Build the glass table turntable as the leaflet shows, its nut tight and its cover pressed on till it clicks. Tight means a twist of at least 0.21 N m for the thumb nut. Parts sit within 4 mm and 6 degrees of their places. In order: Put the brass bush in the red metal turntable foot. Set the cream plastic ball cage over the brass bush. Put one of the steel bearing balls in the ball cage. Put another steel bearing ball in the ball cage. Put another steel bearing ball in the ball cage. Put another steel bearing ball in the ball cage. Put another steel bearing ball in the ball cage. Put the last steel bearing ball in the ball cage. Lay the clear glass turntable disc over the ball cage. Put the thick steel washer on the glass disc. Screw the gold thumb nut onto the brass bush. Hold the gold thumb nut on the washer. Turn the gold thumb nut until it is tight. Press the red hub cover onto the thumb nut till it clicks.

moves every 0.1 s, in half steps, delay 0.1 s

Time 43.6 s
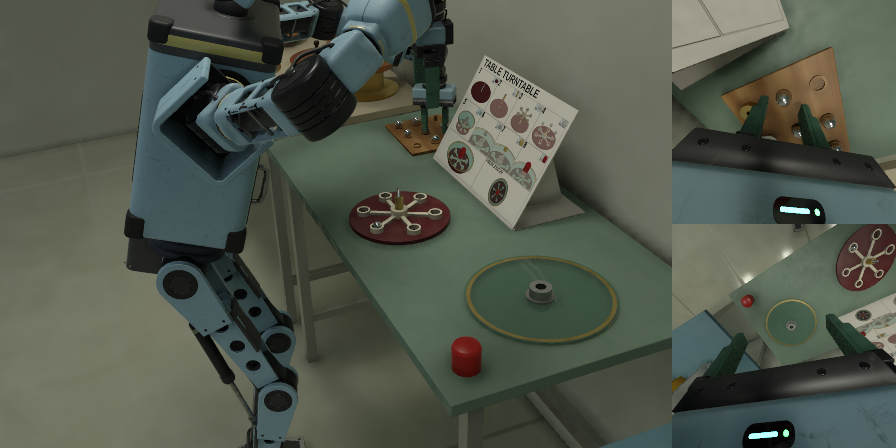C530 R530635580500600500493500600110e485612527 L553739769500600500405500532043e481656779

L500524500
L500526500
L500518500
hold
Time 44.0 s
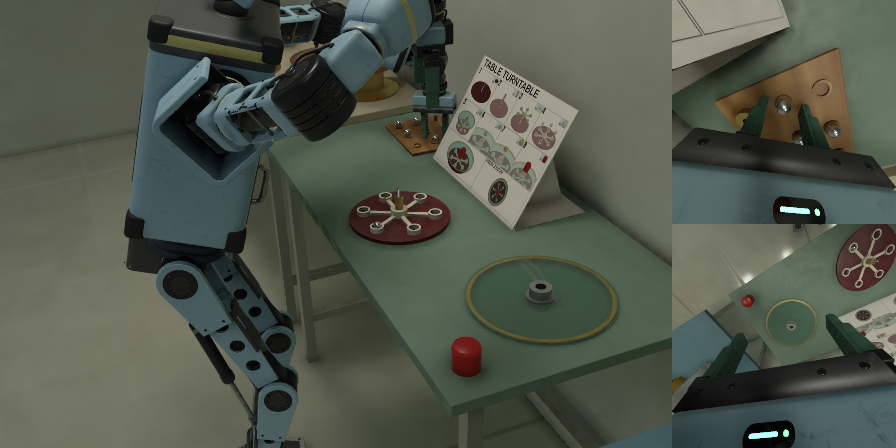C530 R530635580500600500493500600110e485612527 L553744769500600500405500532043e482658778

hold
L500500500500500500460
L500500500500500500460
L500500500500500500460
L500500500500500500473
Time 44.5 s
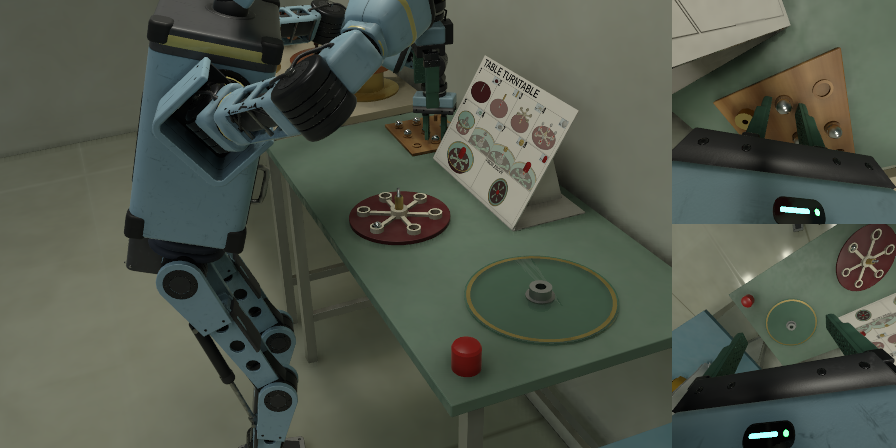C530 R530635580500600500493500600110e485612527 L553744769500600500405500532021e482658778

hold
hold
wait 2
L500476500
L500452500
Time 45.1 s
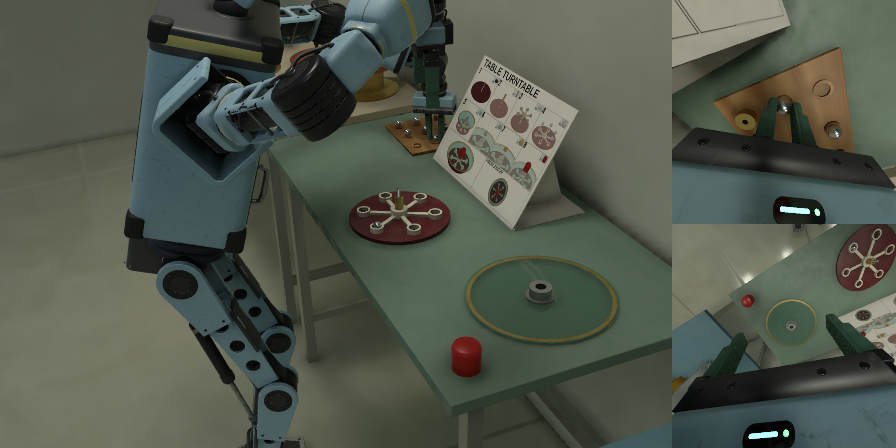C530 R530635580500600500493500600110e485612527 L553744769500600500405500532020e482657778

L500424500e490458515
L494412497
L476418490
L457442478
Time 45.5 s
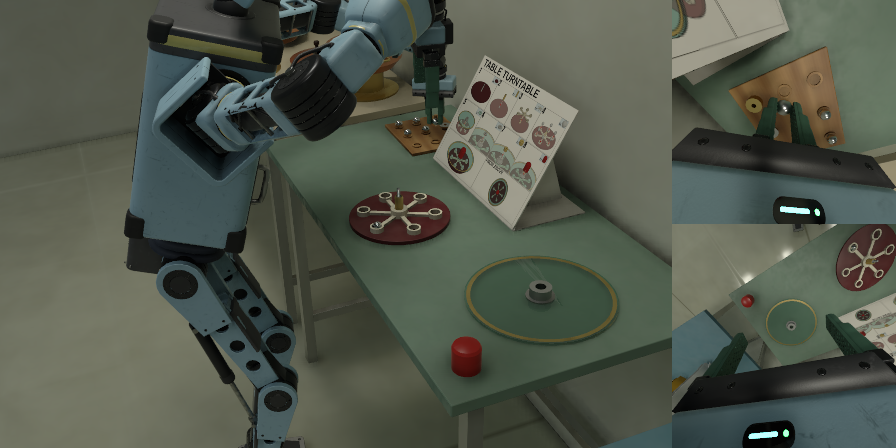C530 R530635580500600500493500600110e484612527 L552727769501600500405501532020e478648783

L449470449
L449490421
L457500406
L467500399
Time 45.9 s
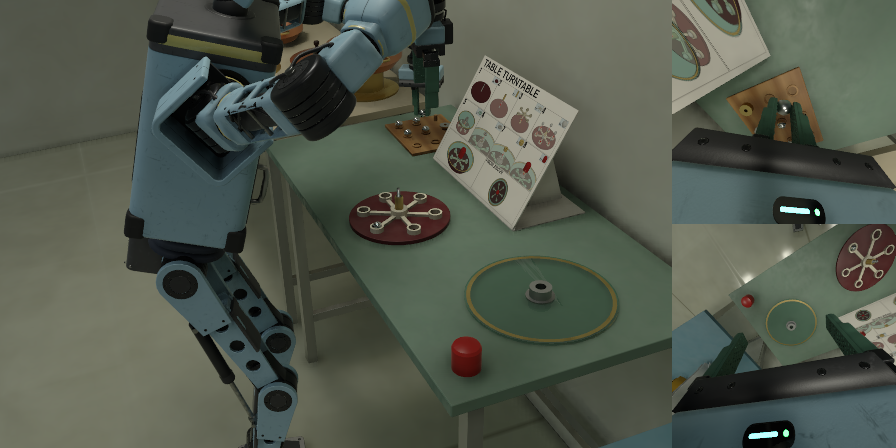C530 R530635581500600500493500600110e484612527 L541721756501600500405501532020e473646786

L474500398e529494481
L478500396
L481500396500500500500
L484502396
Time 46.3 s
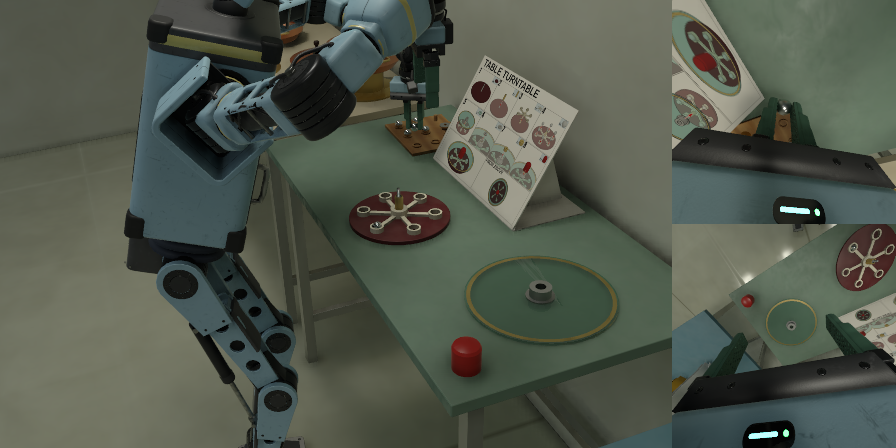C530 R530635580500600500493500600110e484612527 L536721733500600500405500532020e480646781

L487498396
L487498396e553500452
L488500395e555500445
L491500395e554504438
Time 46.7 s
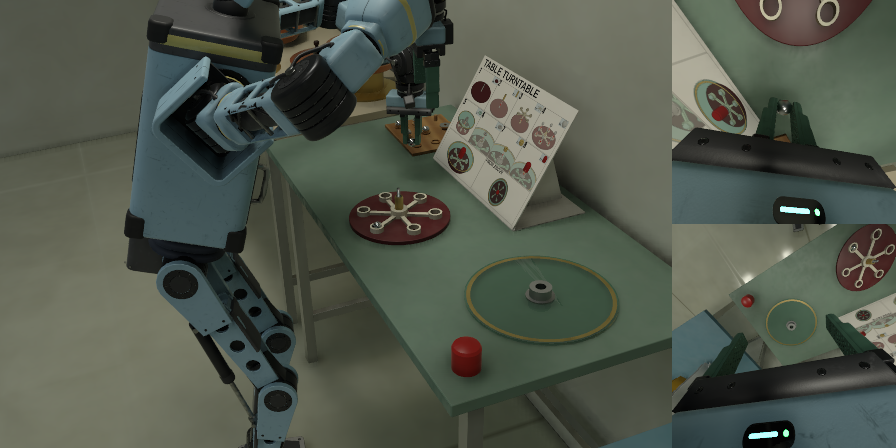C530 R530635580500600500493500600110e485613527 L533721710500600500405500532020e492647770

L491498395e551504432
L491500395
L493500397
L494500398
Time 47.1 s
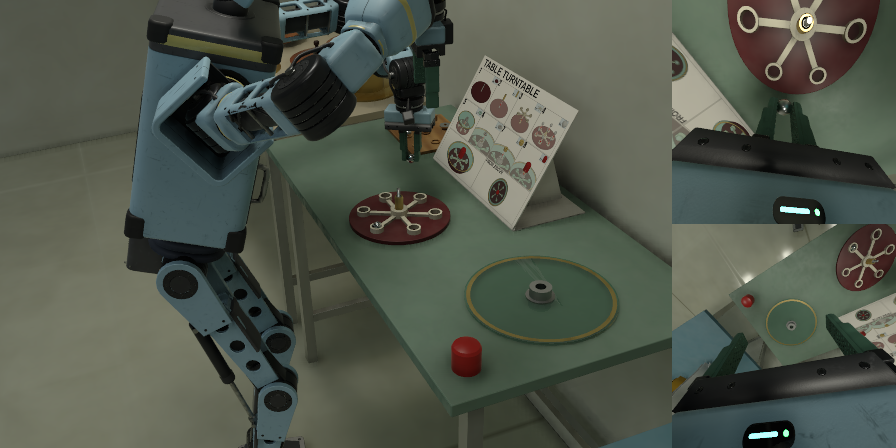C530 R530635580500600500493500600110e484612527 L531721687500600500405500532020e502648754

L495500397
L495500394
L495500399
L496500409
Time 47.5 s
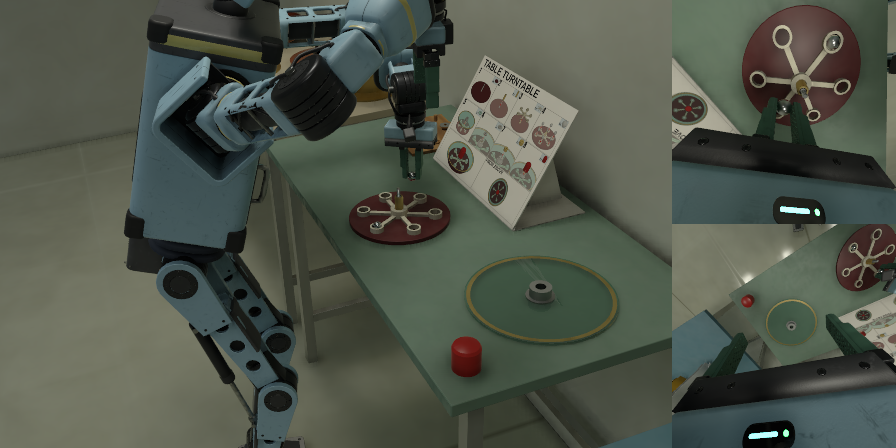C530 R530635580500600500493500600110e484612527 L529721664500600500405500532020e510651735

L497500431e513498435
L498500455
L501498477
L500500492
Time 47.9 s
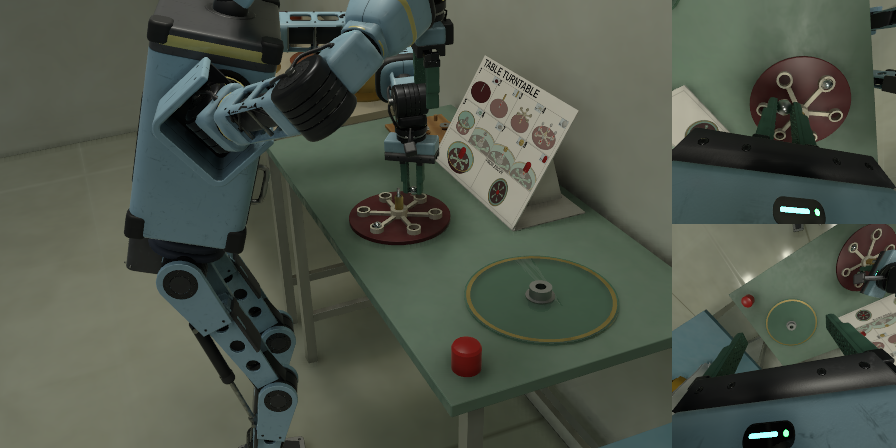C530 R530635580500600500493500600110e484612527 L529721650501600500405501532020e511650724

hold
L500500500
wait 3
L499518499
L499536499500500503500
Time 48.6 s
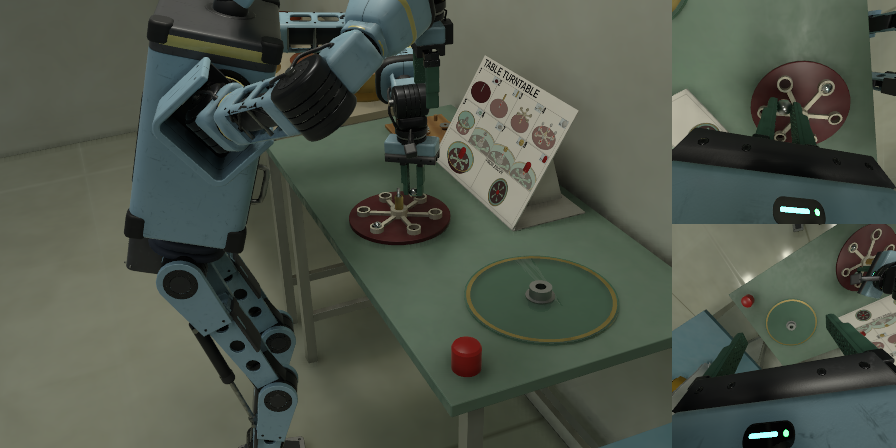C530 R530635580500600500493500600110e484612527 L529721650501600500405501532020e511651724

L499552499
L499558499
L499558499
L499554499
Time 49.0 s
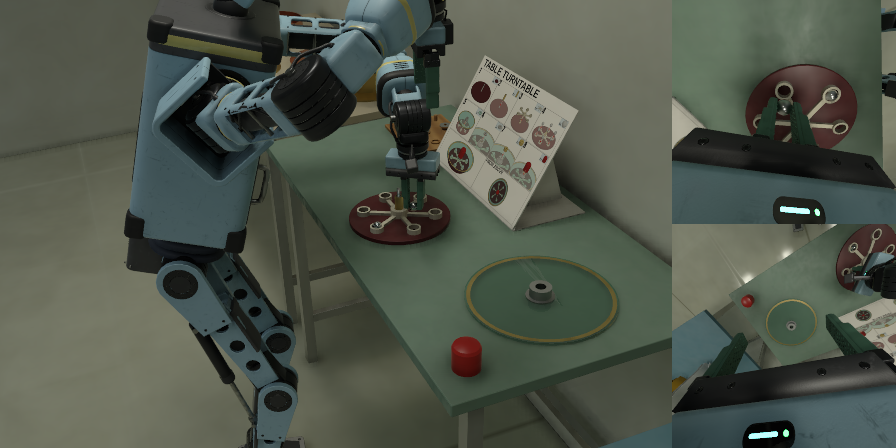C530 R530635580500600500493500600110e485612527 L528733650499600500405499532020e511658722

L499546499
L500534500500500500520
L500518500
hold
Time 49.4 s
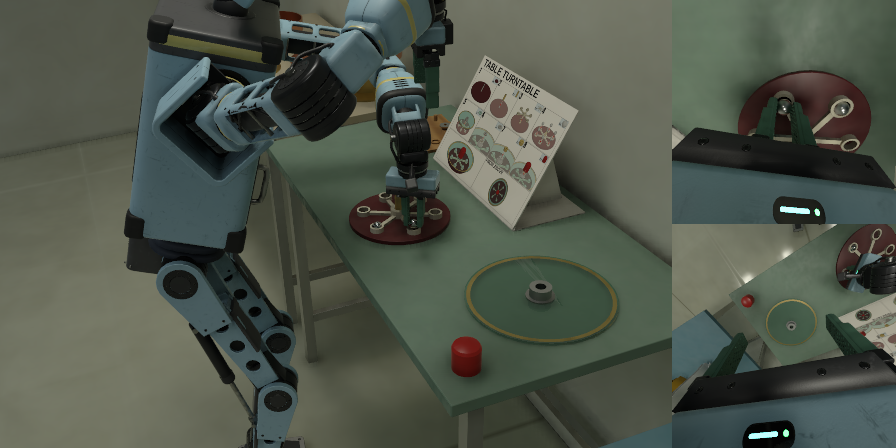C530 R530635580500600500493500600110e484612527 L528742649499600500405499532034e510663721

L500500500
hold
hold
L499478501
L500454506499500499500
